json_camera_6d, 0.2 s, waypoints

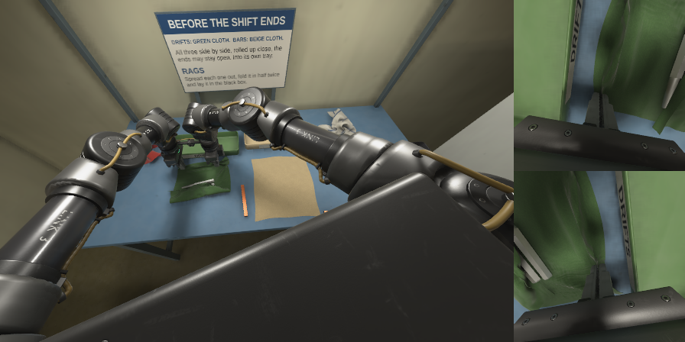R -188 -35 802, 0 53 85, -9 -84 53, 3. L -345 -23 794, 0 54 84, 9 84 -53, 3. Base. Head -23 57. Camera 669, 0 -54 -84
{"right": {"position": [-0.188, -0.035, 0.802], "rotation": [-0.996, 0.076, -0.049, -0.090, -0.842, 0.531], "gripper": 0.003}, "left": {"position": [-0.345, -0.023, 0.794], "rotation": [0.996, -0.079, 0.050, 0.093, 0.840, -0.535], "gripper": 0.003}, "base": [0.000, 0.000, 0.000], "head": [-0.401, 1.001]}

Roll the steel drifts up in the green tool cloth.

{"right": {"position": [-0.188, -0.034, 0.803], "rotation": [-0.996, 0.076, -0.048, -0.089, -0.841, 0.533], "gripper": 0.002}, "left": {"position": [-0.345, -0.020, 0.795], "rotation": [0.996, -0.079, 0.050, 0.093, 0.837, -0.540], "gripper": 0.004}, "base": [0.000, 0.000, 0.000], "head": [-0.399, 1.001]}
